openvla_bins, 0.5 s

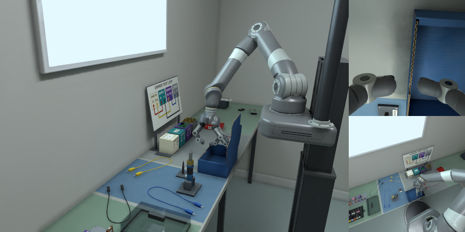R 174 154 1558, -10 99 14, 92 15 -37, 26, tips 0 -26 157, 30 125 157, 0 24 160, -30 125 157. Base. Camera 1506, 2 -95 -30

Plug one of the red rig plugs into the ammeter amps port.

117 93 161 185 125 155 44 128 128 128 128 128 128 128 128 128 128 128 128 128 128 128
